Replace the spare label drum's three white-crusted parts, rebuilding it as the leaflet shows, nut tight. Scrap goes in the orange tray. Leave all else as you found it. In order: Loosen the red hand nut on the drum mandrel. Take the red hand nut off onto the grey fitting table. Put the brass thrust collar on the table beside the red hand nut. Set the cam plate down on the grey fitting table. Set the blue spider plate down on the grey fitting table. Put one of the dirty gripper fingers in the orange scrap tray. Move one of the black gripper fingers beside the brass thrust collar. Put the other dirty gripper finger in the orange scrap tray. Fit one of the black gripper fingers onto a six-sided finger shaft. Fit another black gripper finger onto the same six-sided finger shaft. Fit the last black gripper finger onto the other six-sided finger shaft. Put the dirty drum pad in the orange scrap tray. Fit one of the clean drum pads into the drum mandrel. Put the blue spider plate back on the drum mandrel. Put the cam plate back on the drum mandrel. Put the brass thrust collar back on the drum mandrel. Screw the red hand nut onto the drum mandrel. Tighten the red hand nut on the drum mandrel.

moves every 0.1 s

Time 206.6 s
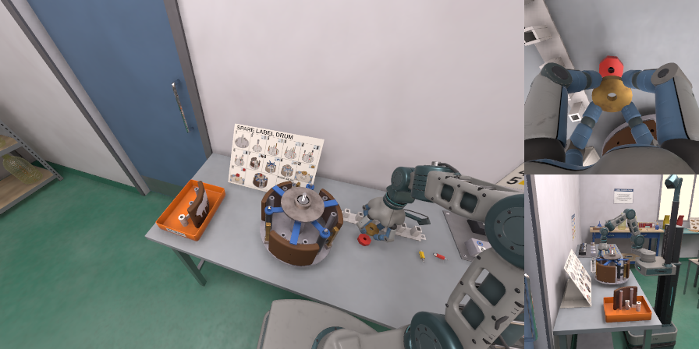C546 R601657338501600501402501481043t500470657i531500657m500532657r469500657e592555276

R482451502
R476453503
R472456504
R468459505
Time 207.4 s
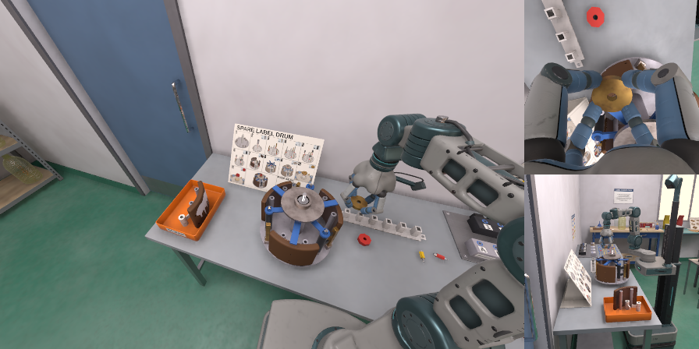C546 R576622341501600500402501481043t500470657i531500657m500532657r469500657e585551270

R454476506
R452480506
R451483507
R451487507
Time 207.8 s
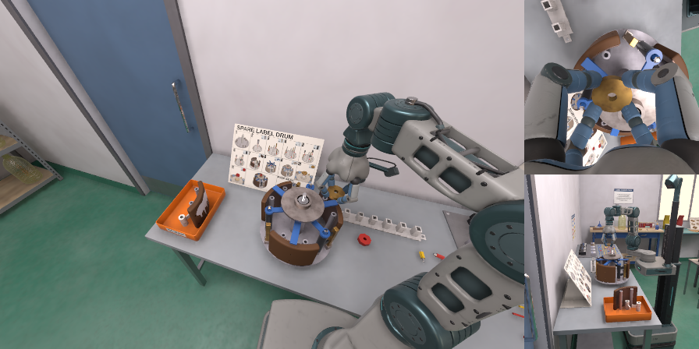C546 R555613344501600500402501481043t500470657i531500657m500532657r469500657e580551276

R452492507
R459498505
R469504504
R481508502
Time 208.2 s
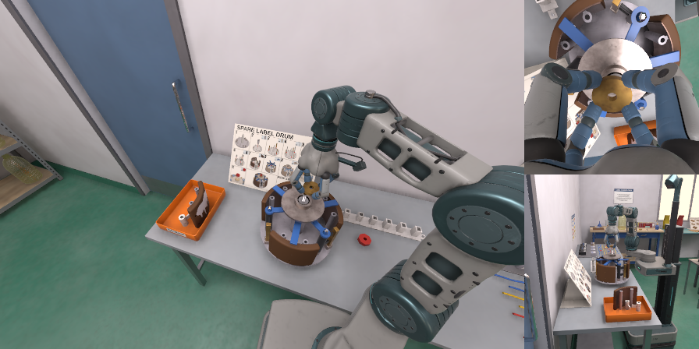C546 R538612346501600500402501481043t500470657i531500657m500532657r469500657e573552284

R492511501
R498510500i482501492r518501492
hold
R501500500
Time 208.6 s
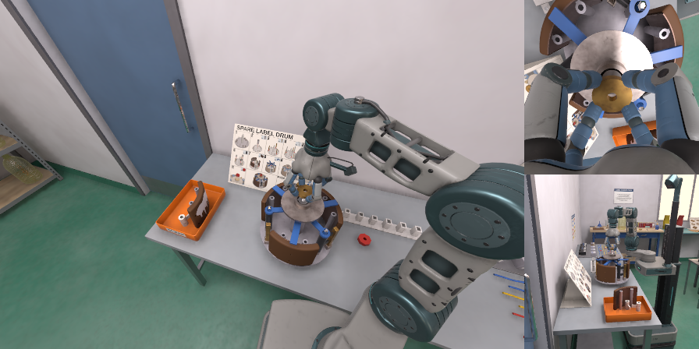C546 R535616347501600500402501481043t500470657i531500657m500532657r469500657e572552285

hold
Ri482501493r518501493
Ri482501493m500481492r518501493
Ri482501493r518501493
R500501500i482501492r518501492
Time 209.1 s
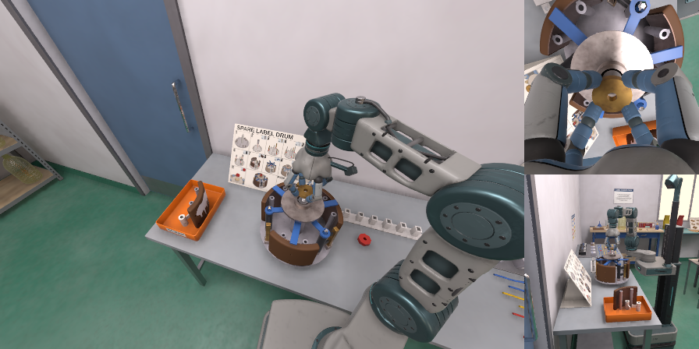C546 R535616347500600500402500481043t500470657i531500657m500532657r469500657e572552285

R500503500i482501492r518501492
R500504500i482501492r518501492
R500505500i482501493r518501493
R500505500i482502493r518502493
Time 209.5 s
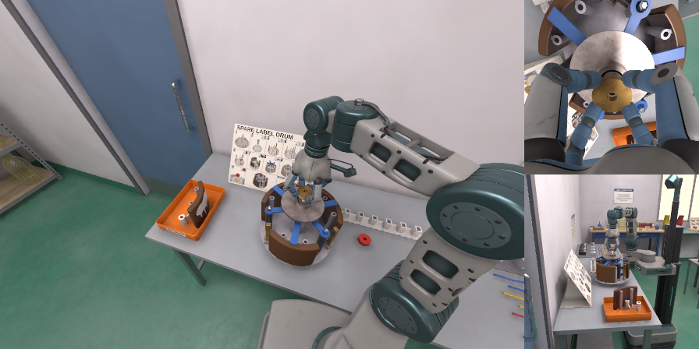C546 R535618347500600500402500481043t500470657i531500657m500532657r469500657e572552285

R500504500i482502493r518502493
R500504500i482502492r518502492
R500504500i482502492r518502492
R500504500i482502493r518502493
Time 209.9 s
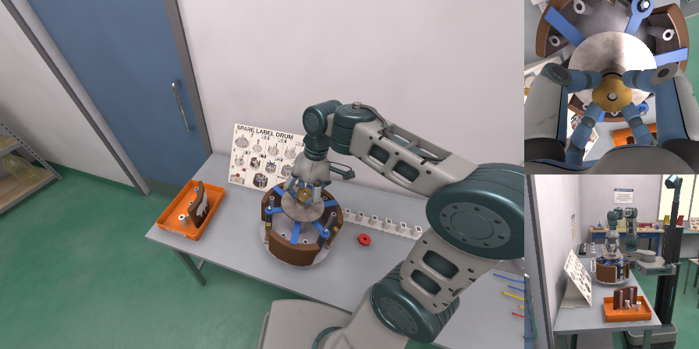C546 R535620347500600500402500481043t500470657i531500657m500532657r469500657e572552285

R500505500i482502493r518502493
R500505500i482502493r518502493
R500504500i482502493r518502493
R500504500i482502492r518502492
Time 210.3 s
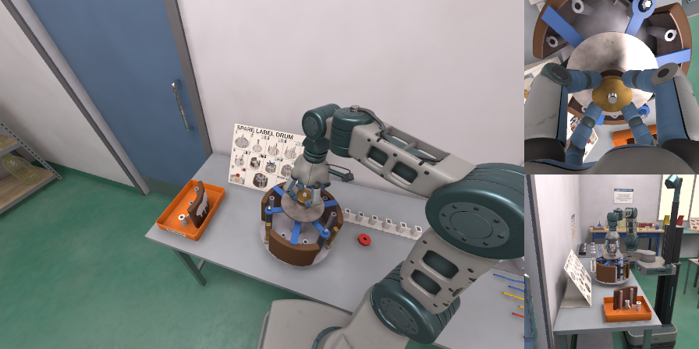C546 R535622347500600500402500481043t500470657i531500657m500532657r469500657e572552285

R500504500i482502492r518502492
R500505500i482502493r518502493
R500505500i482502493r518502493
R501504500i482502493r518502493
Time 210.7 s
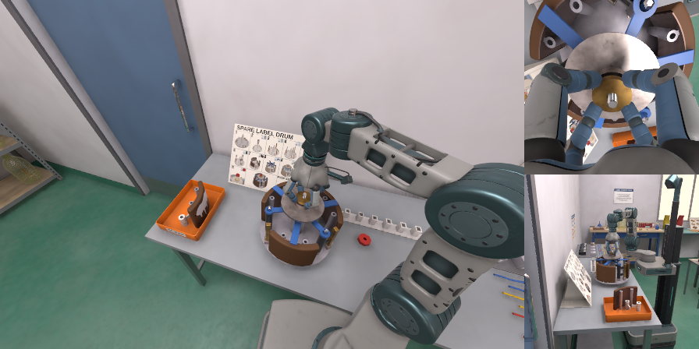C546 R535624347500600500402500481043t500470657i531500657m500532657r469500657e572552285

R501504500t500508497i486502495m500485494r514502495
R500503500t500503499i495501498m500495498r505501498
Rt500499500i501500500m500501500r499500500
R500500500t500497500i503500500m500503500r497500500
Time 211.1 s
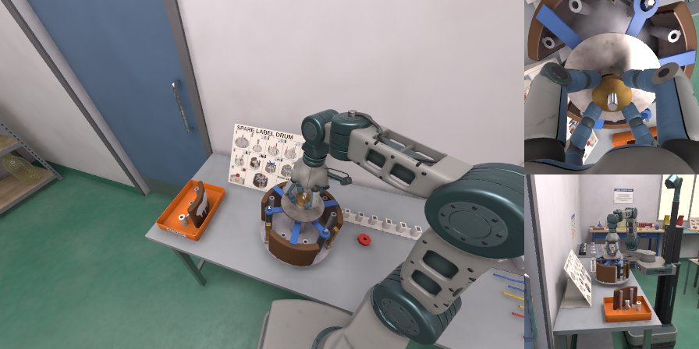C546 R535625347500600500402500481044t500469657i531500657m500532657r468500657e572552286

Rt500495500i505500500m500505500r495500500
Rt500486500i513500500m500513500r487500500
Rt500488500i513500500r489500500
Rt500493500i508500500m500507500
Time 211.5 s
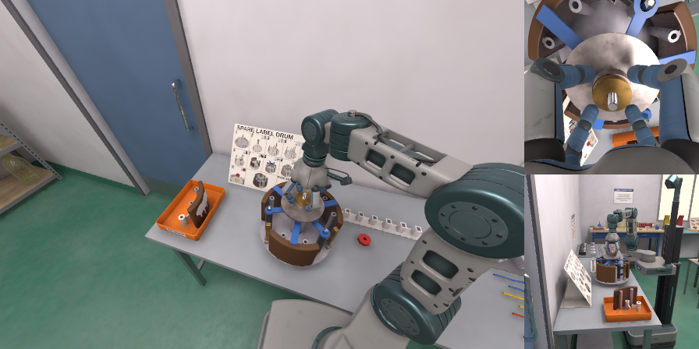C546 R535625347500600500402500481067t500457657i542500658m500543658r458500658e572552286

hold
R500498500
R500493500
R500490500
